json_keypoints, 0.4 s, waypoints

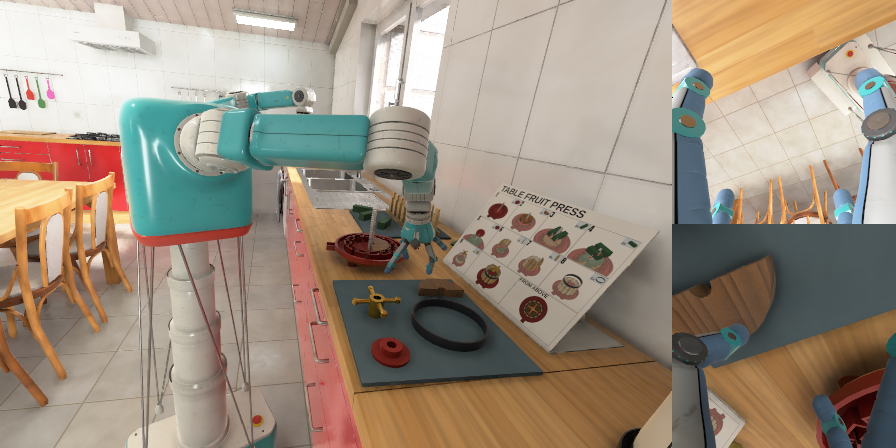R 503 -380 66, 21 1 -98, 8 100 3, 73, tips 0 -43 123, 96 0 108, 0 43 123, -96 0 108. L 457 233 264, 0 0 -100, 0 -100 0, 126, tips 0 73 123, 73 0 123, 0 -73 123, -73 0 123. Base. Camera -113 -889 416, 53 78 -32, 84 -54 8
{"right": {"points": [478.1, -381.3, 183.9, 499.1, -426.7, 65.2, 506.7, -333.7, 67.7], "thumb": [0.0, -43.3, 123.2], "index": [96.5, 0.0, 108.1], "middle": [0.0, 43.4, 123.4], "ring": [-96.1, 0.0, 108.4]}, "left": {"points": [457.0, 233.4, 384.0, 456.8, 160.2, 264.1, 456.8, 306.3, 263.9], "thumb": [0.0, 72.7, 123.1], "index": [72.8, 0.0, 123.1], "middle": [0.0, -72.8, 123.1], "ring": [-72.8, 0.0, 123.1]}, "base": [0.0, 0.0, 0.000]}

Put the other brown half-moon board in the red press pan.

{"right": {"points": [479.0, -424.3, 167.1, 485.1, -478.4, 50.4, 519.1, -391.3, 49.3], "thumb": [0.0, -43.6, 123.3], "index": [96.6, 0.0, 108.0], "middle": [0.0, 43.8, 123.4], "ring": [-96.0, 0.0, 108.4]}, "left": {"points": [456.9, 233.3, 383.9, 456.8, 160.2, 263.9, 456.8, 306.3, 263.8]}, "base": [0.1, 0.0, 0.001]}
